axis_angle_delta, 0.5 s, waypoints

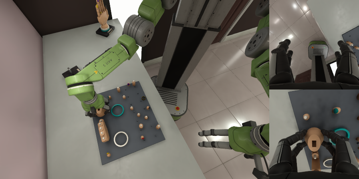R 514 -411 40, 0 0 -100, -48 88 0, 35, tips 19 -25 146, 18 26 146, -18 25 146, -18 -25 146. L 562 105 167, 0 0 -100, 0 -100 0, 126, tips 18 74 147, 18 -74 147, -18 -74 147, -18 74 147. Base. Camera 674 -182 638, -47 -13 -87, -24 97 -1

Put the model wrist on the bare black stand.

right position: -7.6 -10.6 7.9; rotation: 0.00 0.00 1.00 13.3; gripper: 2.1; thumb: 0.0 2.1 -0.8; index: 0.0 -3.1 -1.3; middle: 0.0 -3.1 -1.3; ring: 0.0 3.1 -1.3
left position: 0.0 0.0 0.0; rotation: -0.62 -0.78 -0.02 0.1
base: 0.0 0.0 0.0
